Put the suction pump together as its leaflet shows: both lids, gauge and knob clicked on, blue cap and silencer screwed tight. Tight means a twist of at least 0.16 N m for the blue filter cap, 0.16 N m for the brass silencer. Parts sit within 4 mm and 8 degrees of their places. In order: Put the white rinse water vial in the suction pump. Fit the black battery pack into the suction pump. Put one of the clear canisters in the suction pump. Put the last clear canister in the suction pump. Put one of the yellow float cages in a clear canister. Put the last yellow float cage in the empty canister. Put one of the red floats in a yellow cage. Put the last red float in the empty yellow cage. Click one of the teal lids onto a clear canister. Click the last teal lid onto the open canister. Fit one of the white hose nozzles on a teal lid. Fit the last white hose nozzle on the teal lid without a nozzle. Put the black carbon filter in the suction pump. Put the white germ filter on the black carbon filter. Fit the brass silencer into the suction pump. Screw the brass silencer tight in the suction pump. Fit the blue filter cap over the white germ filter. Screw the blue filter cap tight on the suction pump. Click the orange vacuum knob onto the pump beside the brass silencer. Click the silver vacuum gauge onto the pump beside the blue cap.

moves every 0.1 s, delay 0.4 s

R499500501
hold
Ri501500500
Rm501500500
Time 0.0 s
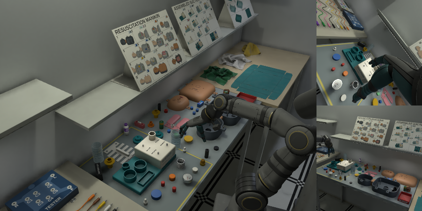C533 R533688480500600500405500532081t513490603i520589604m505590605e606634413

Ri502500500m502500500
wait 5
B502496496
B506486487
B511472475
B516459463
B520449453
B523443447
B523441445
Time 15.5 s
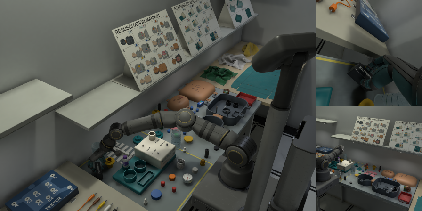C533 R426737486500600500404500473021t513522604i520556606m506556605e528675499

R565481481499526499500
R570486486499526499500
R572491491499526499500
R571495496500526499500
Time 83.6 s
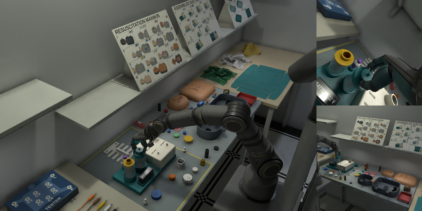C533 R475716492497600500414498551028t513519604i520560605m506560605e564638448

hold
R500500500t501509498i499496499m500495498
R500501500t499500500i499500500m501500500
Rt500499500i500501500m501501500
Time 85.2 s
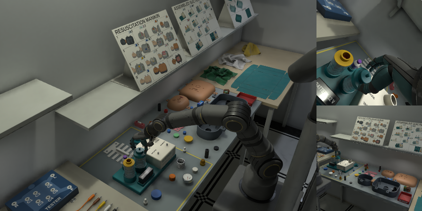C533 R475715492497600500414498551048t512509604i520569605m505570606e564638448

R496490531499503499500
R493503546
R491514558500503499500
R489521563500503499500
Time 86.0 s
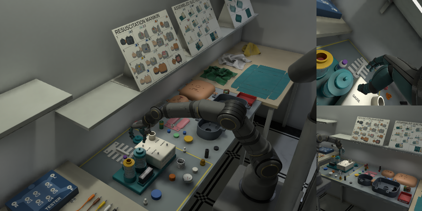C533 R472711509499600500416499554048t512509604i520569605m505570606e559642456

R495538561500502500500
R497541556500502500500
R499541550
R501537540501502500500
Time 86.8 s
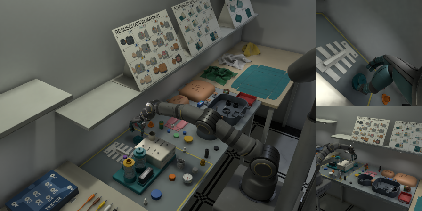C533 R468733545501600499418501558048t512509604i520569605m505570606e547669481

hold
hold
hold
R500504501
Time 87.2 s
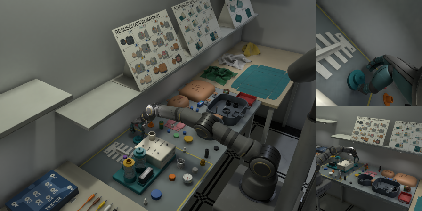C533 R468738550500600500419500558048t512509604i520569605m505570606e547675484

R500508501
R500516501
R500519500t500504500i500497500m500497500
R500518500t500506500i500495500m500495500
R500513500i500495500m500495500
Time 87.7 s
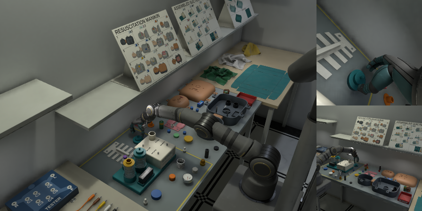C533 R468739550500600500419500558048t512509604i520569605m505570606e547676484

Rt500504500i500495500m500494500
Rt500504500i500495500m500494500
Rt500504500i500495500m500494500
Ri500495500m500494500
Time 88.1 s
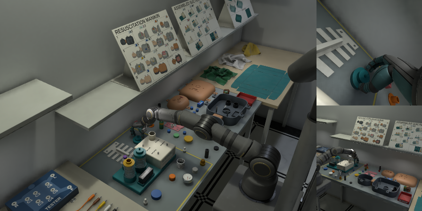C533 R468744550500600499419500558039t513513604i520565605m505566606e547678485

Rt500499500i500499500m500497500
Rt501507499i499497499m500497498
Rt501515497i499494498m500494497
R501498500t501514498i499495499m500495498
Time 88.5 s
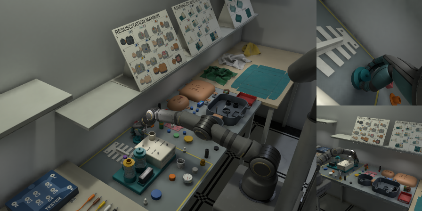C533 R468745550500600500419500558032t513516604i520560606m505560606e547679485

R500490499
R500479496i499494499
R499463485501498500500t501512497
R498452473501496500500m500494498
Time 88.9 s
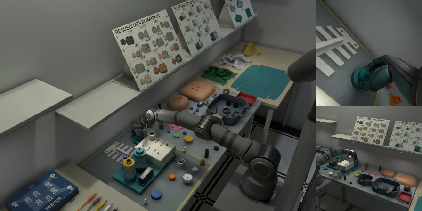C533 R468745550500600500419500558029t513517604i520560605m505559605e547679485

R496446460500494500500
R495447451500494500500t501514497i499492498
R494450445499494500500t501516496m500493497
R494454442500494500500t501518496i499491498m499492497
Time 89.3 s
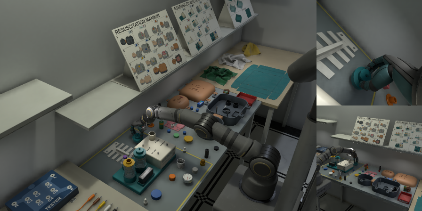C533 R468736546500600500418500557029t513517604i520560605m505559605e547671482

R493458439499494499500
R492461437500495499500
R492465435500495499500m500492498e510477462
R492469432500494500500e511479462
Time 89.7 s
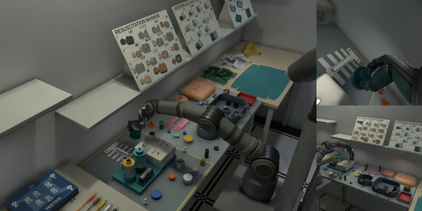C533 R466720530499600500414499552029t513517604i520560605m505558605e550656471

R494474431499494500500
R496479429499493500500
R501488429499493499500
R504496432500492499500
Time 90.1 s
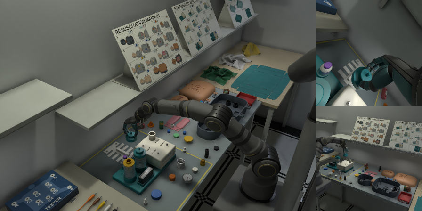C533 R463709510500600501411500546029t513518604i520560605m505558605e553648459

R505508444500493499500
R505517460500495500500
R503522478
R502522490
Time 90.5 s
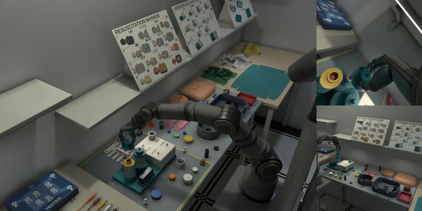C533 R462704487500600500408500540029t513518604i520560605m505558605e558642449

R501515497
hold
hold
hold
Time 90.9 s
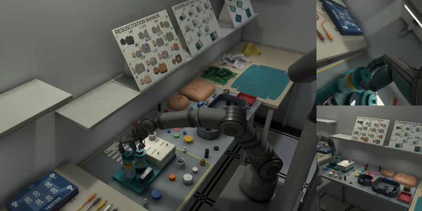C533 R464710477500600500407500536029t513518604i520560605m505558605e560641445

hold
R501501502498500501500
R501502502
R501504503498500501500
R500506502t500517496
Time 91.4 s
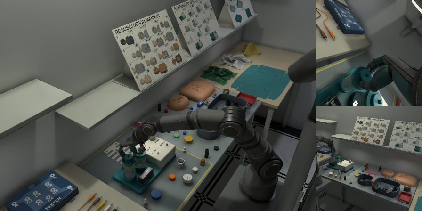C533 R464712477500600500407500535029t513518604i520560605m505558605e560641445

R500510501499500501500
R500512500
R501513500
R501516500
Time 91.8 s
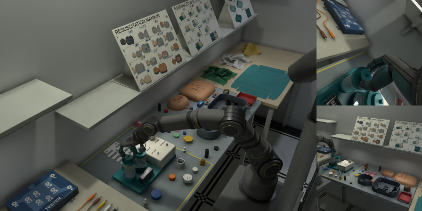C533 R464713477499600499407500536029t512518604i520560605m505559605e560641446

R501518500
R500520500t503517496m500491497
hold
hold
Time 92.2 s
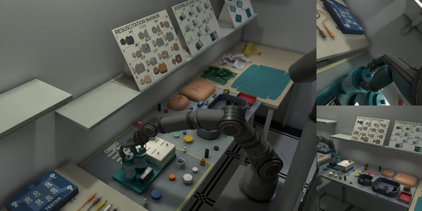C533 R464714477497600498407498536028t511518604i520559605m505559605e559641447

R501515499
R501509498
R501505498
R501502499
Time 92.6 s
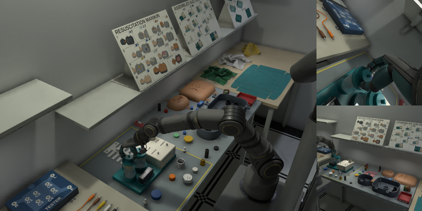C533 R463714478496600498407497536028t510517604i520558604m505558605e559642447

R501501499
hold
hold
hold
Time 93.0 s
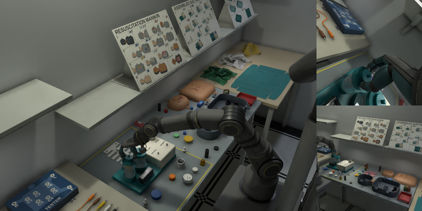C533 R464714477497600498407498536028t511517604i520559605m505558605e560641447

R500498500
R500494500
R500493500
hold
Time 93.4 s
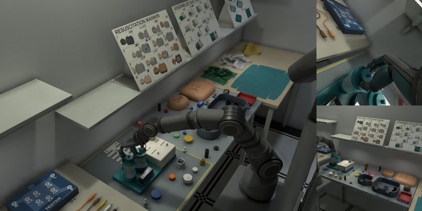C533 R464714477498600498407499536028t511517604i520559605m505558605e560641447

hold
hold
hold
R500500501502500499500t501518496i499490498
